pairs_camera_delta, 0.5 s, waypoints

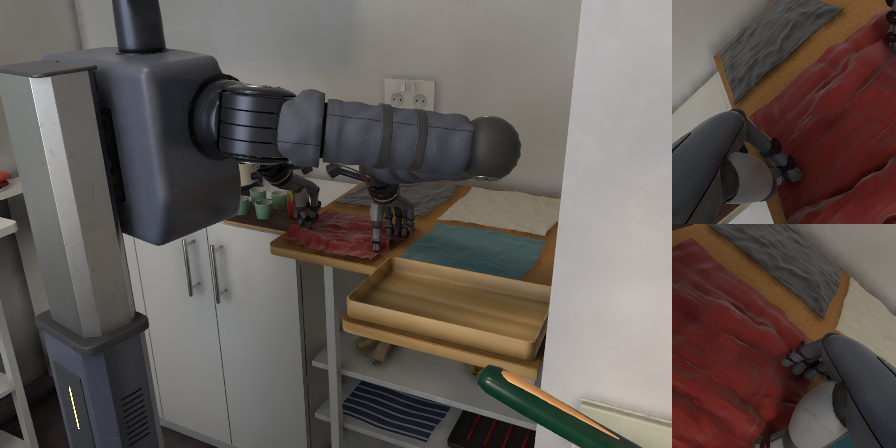R 104 31 1371, -3 92 40, 42 -35 84, 79, tips 15 2 125, 21 97 126, 4 95 125, -13 97 122, -28 96 106. L -65 0 1464, 8 94 34, -60 32 -73, 0, tips 11 -53 121, 22 -45 123, 4 -73 124, -13 -56 121, -27 -58 109. Base. Camera 1421, -3 -93 -37

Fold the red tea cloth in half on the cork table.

R: position x=+0 y=+1 z=+0 rotation rx=+0.0 ry=+0.0 rz=+0.0 grip=+13 thumb thumb_x=+0 thumb_y=-9 thumb_z=+0 index index_x=+1 index_y=+2 index_z=-1 middle middle_x=+0 middle_y=+7 middle_z=+0 ring ring_x=+0 ring_y=+2 ring_z=+0 little little_x=+0 little_y=+3 little_z=-1 | L: position x=+0 y=+0 z=+0 thumb thumb_x=+5 thumb_y=-8 thumb_z=-3 index index_x=-2 index_y=+7 index_z=-3 middle middle_x=+0 middle_y=+1 middle_z=+0 ring ring_x=+0 ring_y=+0 ring_z=+0 little little_x=+0 little_y=+0 little_z=+0 | base forward=+0 left=+0 turn_left=+0.0
